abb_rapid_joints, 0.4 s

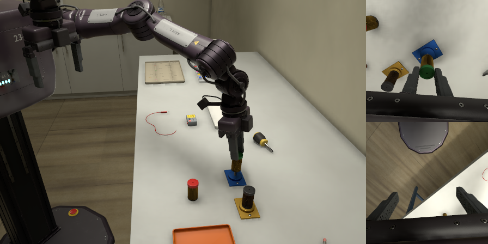R joints 159 15 -108 117 -55 59 -159, 308 10 323, 0 0 -100, 0 100 0, 110. L joints 101 12 -128 38 -65 30 122, 705 232 95, 17 0 -99, 1 100 0, 28. Torso joints 665. Camera 932 -433 600, -45 74 -51, 86 52 0
T_ROB_R: MoveAbsJ [158.9,14.9,-107.7,116.6,-54.7,59.1,-159.3], vmax, fine, tool0;
T_ROB_R: g_MoveTo 110.0;
T_ROB_L: MoveAbsJ [101.3,12.4,-128.1,38.3,-65.5,29.7,121.7], vmax, fine, tool0;
T_ROB_L: g_MoveTo 28.5;
Set_torso [665.5];

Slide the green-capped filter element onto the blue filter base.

T_ROB_L: MoveAbsJ [100.4,12.5,-127.8,38.2,-64.9,29.1,121.8], vmax, fine, tool0;
T_ROB_L: g_MoveTo 1.4;
